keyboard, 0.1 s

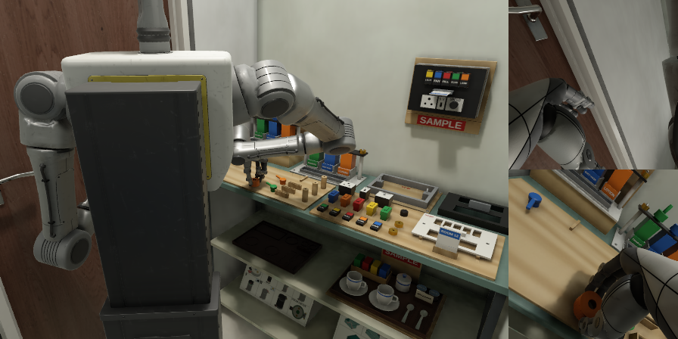R -1 571 1244, -1 100 -1, 63 1 78, 33, tips 14 26 134, 26 74 136, 7 74 135, -11 43 69. L -530 171 877, -32 -90 -30, 94 -35 6, 104, tips 9 10 133, 25 -112 135, 6 -113 135, -11 -113 131. Base. Camera 612, 0 39 92, 100 0 0

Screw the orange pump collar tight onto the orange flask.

R> d13 r12 w3 q1 x15 index 0 -1 -1 middle -1 -1 0 ring 0 0 -1
